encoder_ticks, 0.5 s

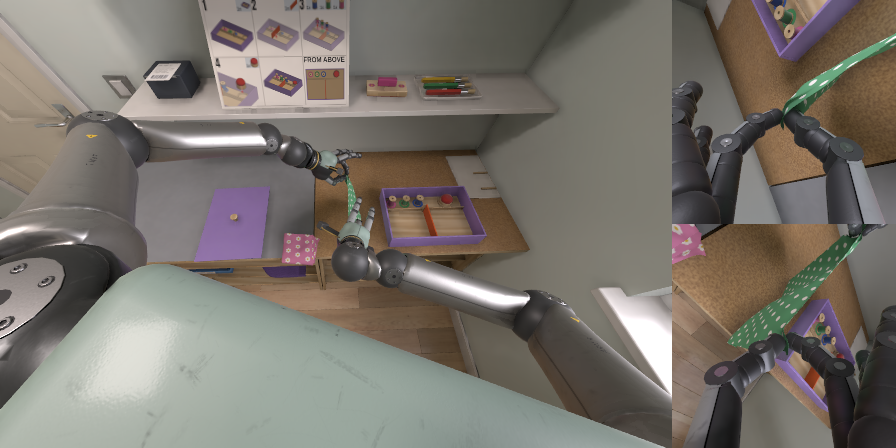R joints 44 17 -87 118 -7 -92 106, 459 88 227, 71 15 -69, 70 -20 68, 0, tips 0 -8 145, 23 89 140, 0 8 149, -23 78 145. L joints 79 53 -102 94 -24 -3 102, 671 183 225, 51 -49 -70, -71 21 -67, 0, tips 0 9 146, 23 -78 145, 0 -8 148, -23 -78 145. Torso joints 885. Base. Head 19 57. Camera 121 25 798, 51 17 -84, 32 -95 0
2551,2239,1060,3386,1967,999,3253,0,0,-8,145,23,89,140,0,8,149,-23,78,145,2944,2649,883,3115,1780,2012,3206,0,0,9,146,23,-78,145,0,-8,148,-23,-78,145,885,0,0,2048,2263,2700

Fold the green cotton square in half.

2549,2139,992,3262,1993,1033,3303,0,0,5,139,23,89,140,0,-15,138,-23,78,145,2898,2697,871,3075,1794,2080,3154,0,0,-6,139,23,-78,145,0,14,137,-23,-78,145,885,0,0,2048,2263,2701
